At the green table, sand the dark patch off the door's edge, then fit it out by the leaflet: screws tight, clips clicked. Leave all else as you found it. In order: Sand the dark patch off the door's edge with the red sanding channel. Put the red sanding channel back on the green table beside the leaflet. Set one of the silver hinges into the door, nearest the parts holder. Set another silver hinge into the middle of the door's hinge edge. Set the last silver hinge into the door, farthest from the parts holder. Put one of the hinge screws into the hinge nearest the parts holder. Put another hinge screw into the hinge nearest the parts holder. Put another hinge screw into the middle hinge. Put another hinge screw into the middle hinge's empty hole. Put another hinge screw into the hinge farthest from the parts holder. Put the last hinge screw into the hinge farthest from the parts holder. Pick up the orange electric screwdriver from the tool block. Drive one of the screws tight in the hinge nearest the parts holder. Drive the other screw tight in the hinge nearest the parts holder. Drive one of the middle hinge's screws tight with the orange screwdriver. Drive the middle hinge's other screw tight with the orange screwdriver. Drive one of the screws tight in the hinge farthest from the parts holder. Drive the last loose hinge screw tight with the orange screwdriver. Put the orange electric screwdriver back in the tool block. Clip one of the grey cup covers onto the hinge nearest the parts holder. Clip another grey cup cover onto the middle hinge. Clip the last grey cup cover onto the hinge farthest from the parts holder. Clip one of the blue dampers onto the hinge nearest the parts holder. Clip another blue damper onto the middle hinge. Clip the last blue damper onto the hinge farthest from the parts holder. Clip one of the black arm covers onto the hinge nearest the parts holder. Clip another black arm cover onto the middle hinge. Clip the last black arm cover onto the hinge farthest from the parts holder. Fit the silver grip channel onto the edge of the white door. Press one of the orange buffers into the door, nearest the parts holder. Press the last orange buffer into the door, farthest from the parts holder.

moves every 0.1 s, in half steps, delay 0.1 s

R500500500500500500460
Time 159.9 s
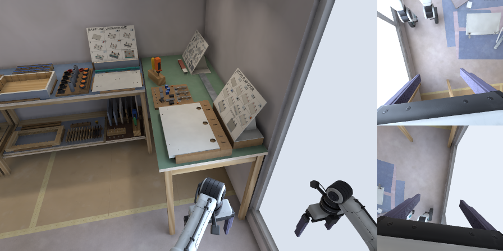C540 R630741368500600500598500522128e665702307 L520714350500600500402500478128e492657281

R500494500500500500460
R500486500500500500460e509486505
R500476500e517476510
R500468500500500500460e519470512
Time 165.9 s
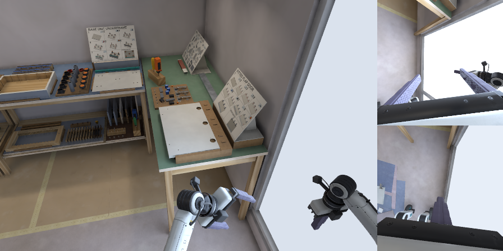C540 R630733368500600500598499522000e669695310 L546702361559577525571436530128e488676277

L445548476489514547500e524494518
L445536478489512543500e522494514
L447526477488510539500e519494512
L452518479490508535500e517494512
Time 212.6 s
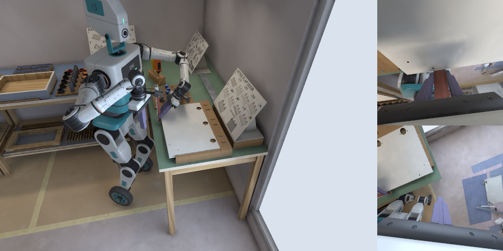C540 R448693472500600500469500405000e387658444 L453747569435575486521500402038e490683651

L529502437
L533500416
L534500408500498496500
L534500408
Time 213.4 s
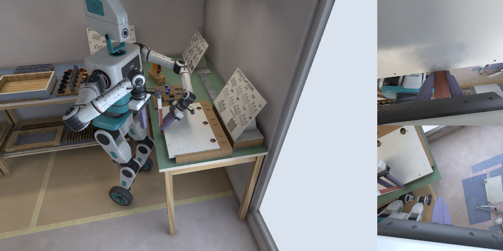C540 R448692472500600500469500405000e387658444 L461748535434574487521502402038e487684612

hold
L514500517
L504498560
L499500589
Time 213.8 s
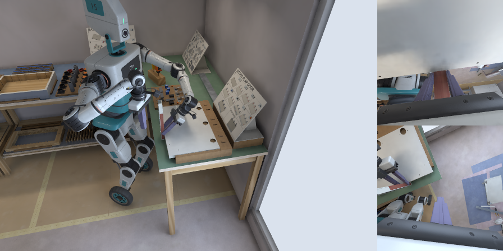C540 R448693472500600500469500405000e387658444 L462748531435575486521500402038e487684614

L496500599
L495500601
L494502599
L494502599
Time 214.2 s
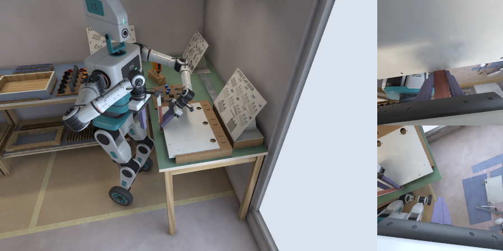C540 R448693472500600500469500405000e387658444 L458747550435575486521500402038e491684636

L496500591
L498500579
hold
L517500490
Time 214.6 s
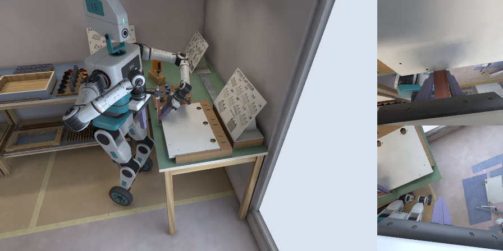C540 R448693472500600500469500405000e387658444 L454747567435575486521500402038e490683650

L527500447
L534500418
L536500408
L536500406
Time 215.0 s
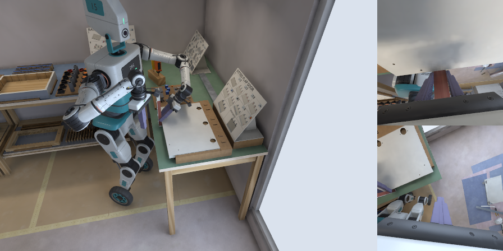C540 R448693472500600500469500405000e387658444 L457748555434574488521502402038e491684634

L536500408
L536500408
L535502414
L532502426
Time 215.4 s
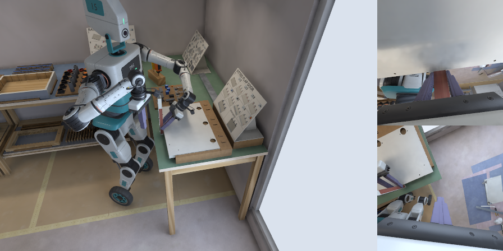C540 R448692472500600500469500405000e387658444 L461748535434574487521502402038e487685612

L524500463
L512498517
L504498560
L497500587
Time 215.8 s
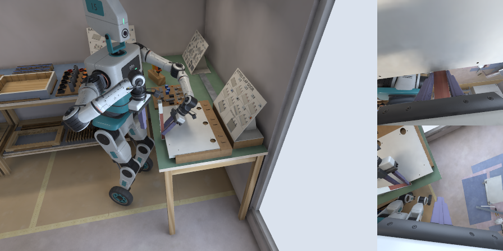C540 R448693472500600500469500405000e387658444 L462747531435575486521500402038e487684614

L496502597
L494500599
L494500599
L494500599
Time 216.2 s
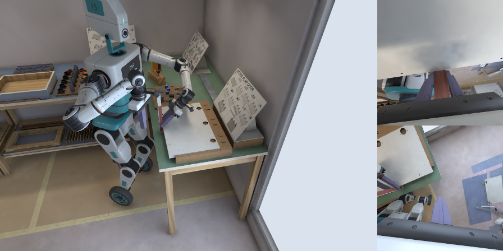C540 R448693472500600500469500405000e387658444 L458747550435575486521500402038e491684636

L496500593
L499500581
L504500556
L509502527
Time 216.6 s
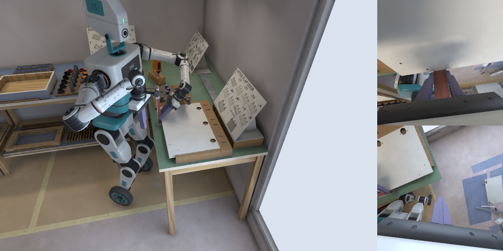C540 R448693472500600500469500405000e387658444 L454747568435574486521500402038e489683651

L513502511
hold
hold
L517502492
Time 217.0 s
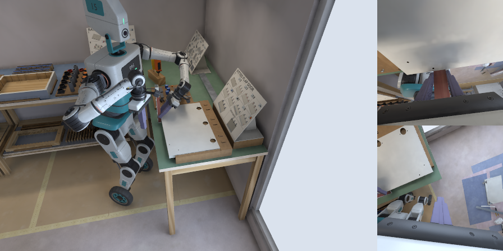C540 R448693472500600500469500405000e387658444 L453747569435574486521500402038e489683652

L523500467
L529500437
L535500416
L536500408
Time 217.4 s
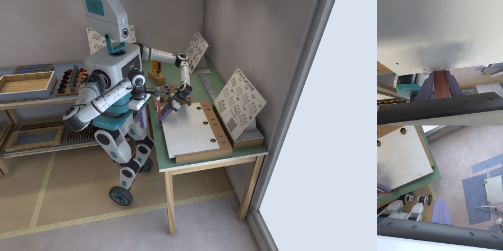C540 R448692472500600500469500405000e387658444 L456747557434574488521502402038e491684639

L536500406
L536500408
L538500407
L537500414
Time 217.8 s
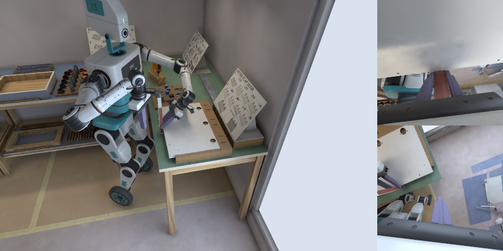C540 R448692472500600500469500405000e387658444 L461748537434574487521502402038e488685618

L534500426
L524500465
L514500519
L504500560
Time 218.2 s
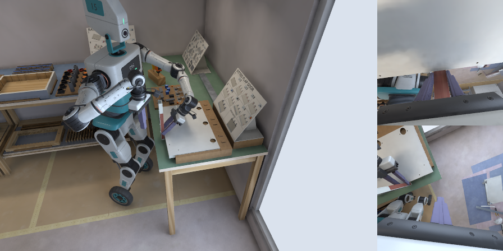C540 R448693472500600500469500405000e387658444 L462747529435575486521501402038e486684610

L499500587
L496500597
L494500599
L494500599
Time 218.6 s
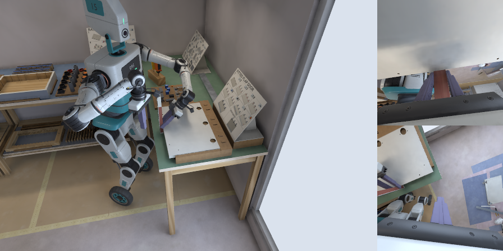C540 R448693472500600500469500405000e387658444 L458747548435575486521500402038e490685631

L494500599
L496502593
L498502579
L502500556
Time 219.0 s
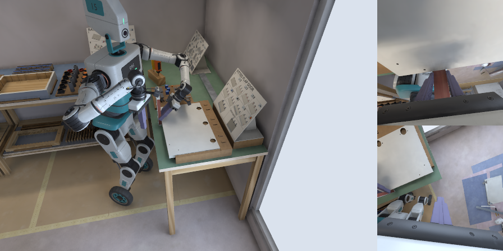C540 R448693472500600500469500405000e387658444 L454747566435575486521500402038e490684649

L509500529
hold
hold
L492490499
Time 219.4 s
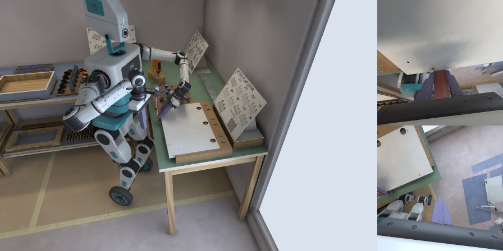C540 R448693472500600500469500405000e387658444 L453747569435575486521501402038e489684652

L484474498
L486440499
L497416508500498498500
L511432543505492491500
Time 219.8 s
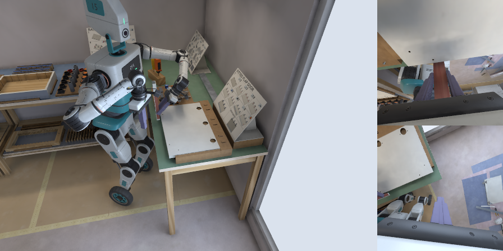C540 R449693472500600500469500405000e387658444 L451735570438577486523501403038e490677654

L523462580509484487500
L529484600508480485500
L529494605510480483500
L532498607512480481500
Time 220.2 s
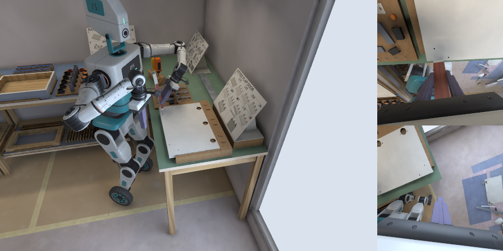C540 R449693472500600500469500405000e387658444 L457730590450585483537503407038e482670676

L532500607512480481500
L532500609512480481500
L532500609512480481500
L532500609512480483500
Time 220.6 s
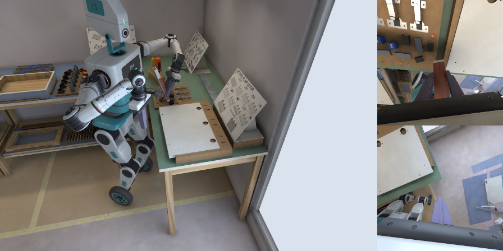C540 R449693472500600500469500405000e387658444 L464730614467593483552503415038e464665697

L530500611512480483500
L528500614514480482500
L528500614516478484500
L526500612516478484500
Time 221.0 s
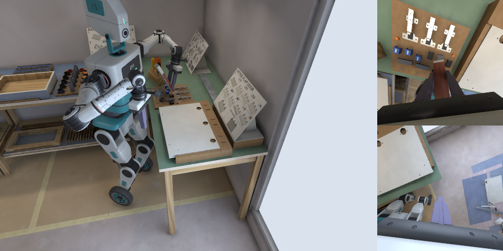C540 R449693472500600500469500405000e387658444 L471730639482598488566503425038e441663709

L524500614516480484500e410500524
L524500614516480484500e417504517
L522500614517478486500e423502510
L520500615519478488500e430496507
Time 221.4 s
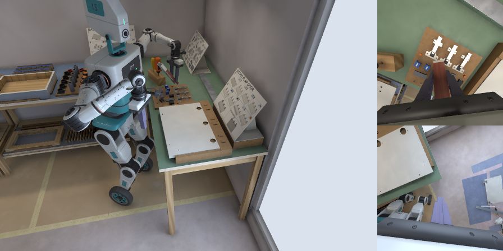C540 R449692472500600500469500405000e387658444 L476730664495600497578502437038e421663713

L518500617519478488500e438498503
L516500617519478488500e446500500
L514500615519478488500
L512500615521478490500
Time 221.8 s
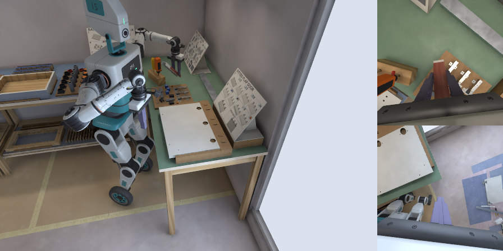C540 R449693472500600500469500405000e387658444 L480730690504599511587502452038e409663713

L512498615521478490500
L510498618521480490500e477498496
L508500618521480492500e484502498
L506502616521478492500e494500499
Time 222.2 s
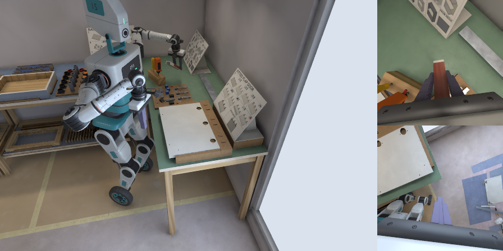C540 R449693472500600500469500405000e387658444 L482730716507596527594502467038e403662712

L506500616521478494500e500496500
L504500616521478494500e508496501
L502500614522480496500e510494501
L502500614522480496500e516494502
